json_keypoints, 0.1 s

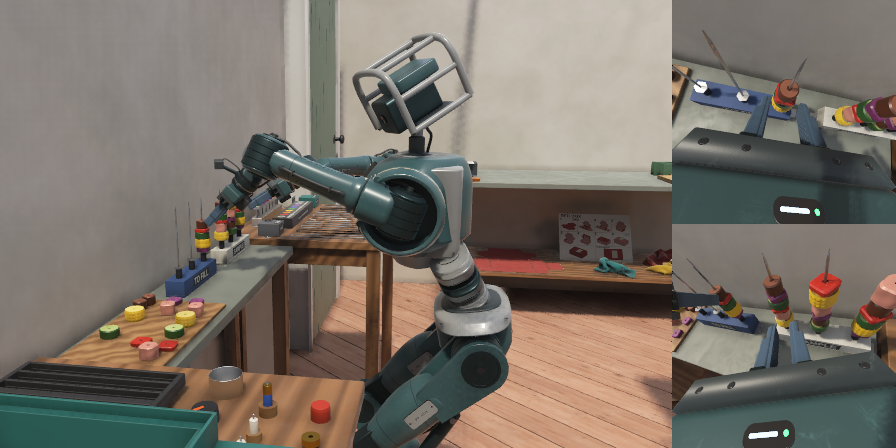R 528 -281 950, 79 35 -50, 41 -91 -1, 16. L 576 -90 942, 68 0 -73, 1 -100 1, 38. Base. Camera -26 1418 1264, 17 -96 -21, -99 -17 0
{"right": {"points": [433.2, -323.7, 1010.5, 520.4, -264.6, 950.3, 535.2, -297.8, 950.1]}, "left": {"points": [493.9, -89.6, 1029.5, 576.2, -118.6, 942.2, 575.9, -61.1, 941.8]}, "base": [0.0, 0.0, 0.000]}

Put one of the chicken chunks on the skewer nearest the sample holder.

{"right": {"points": [433.1, -323.8, 1010.5, 520.4, -264.7, 950.3, 535.1, -297.9, 950.1]}, "left": {"points": [465.8, -64.6, 1034.2, 548.5, -94.0, 947.5, 548.6, -36.5, 947.2]}, "base": [-0.2, -0.1, 0.000]}
